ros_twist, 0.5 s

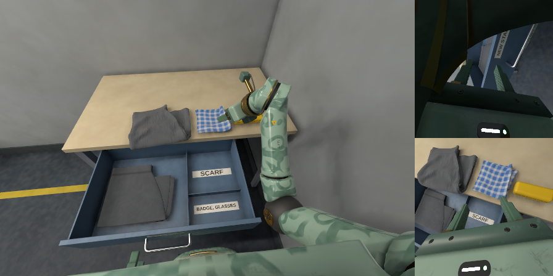R 549 -129 989, 55 32 -77, 51 -86 0, 70. L 154 189 821, 93 0 -37, -37 3 -93, 50. Base. Head -6 52. Camera 134 -8 1388, 62 -6 -78, -10 -100 0

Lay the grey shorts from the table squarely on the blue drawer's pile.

right_twist: {linear: {x: 0.000, y: 0.001, z: 0.000}, angular: {x: 0.00, y: 0.00, z: 0.00}}
right_gripper: {position: 0.070}
left_twist: {linear: {x: 0.000, y: 0.000, z: 0.000}, angular: {x: 0.00, y: 0.00, z: 0.00}}
left_gripper: {position: 0.050}
cmd_vel: {linear: {x: 0.000, y: 0.192}, angular: {z: 0.003}}
head: {pan: 0.00, tilt: 0.00}
